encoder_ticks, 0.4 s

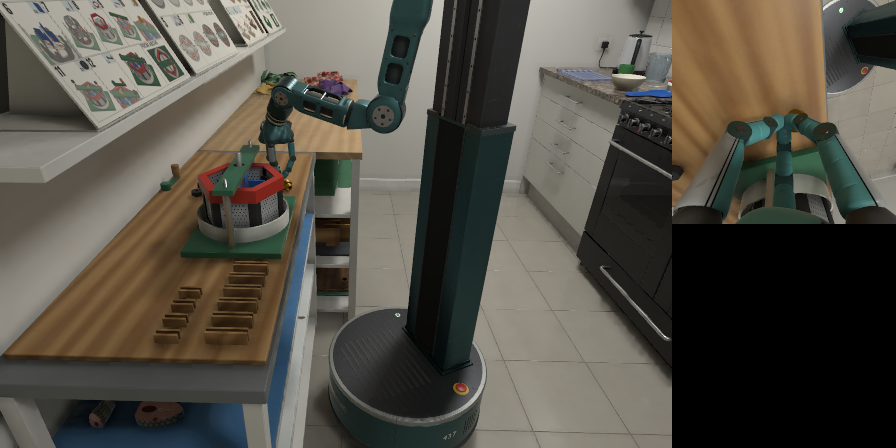R joints 39 2 103 -17 -75 -149, 338 -237 57, -4 10 -99, -35 93 10, 0, tips 0 -8 153, 6 4 154, -7 4 154. Torso joints 786. Base. Camera 670 926 527, -35 -81 -47, -92 40 0
2489,2072,3217,1852,1191,349,0,0,-8,153,6,4,154,-7,4,154,786,0,0,2048

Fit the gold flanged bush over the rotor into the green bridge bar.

2476,2058,3217,1842,1199,370,0,0,-4,151,0,0,150,0,0,150,786,0,0,2048
